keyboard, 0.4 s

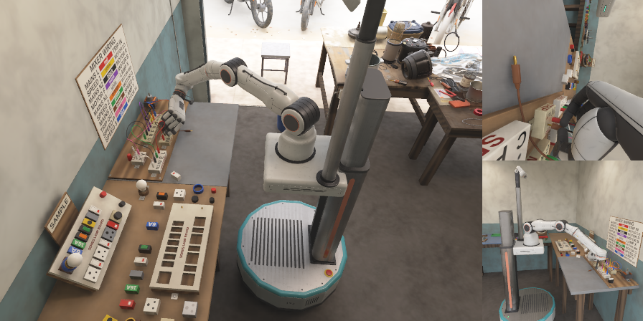R -404 1063 1270, -71 55 -44, 51 -3 -86, 0, tips 24 55 155, 27 79 157, 9 64 89, -14 61 79, -32 60 72. Base. Camera 1132, 0 71 71, 100 0 0

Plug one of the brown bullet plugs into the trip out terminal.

> d2 f8 w2 thumb 2 13 -10 index 3 -13 -11 middle 0 -1 1 ring -1 0 1 little 0 -1 1
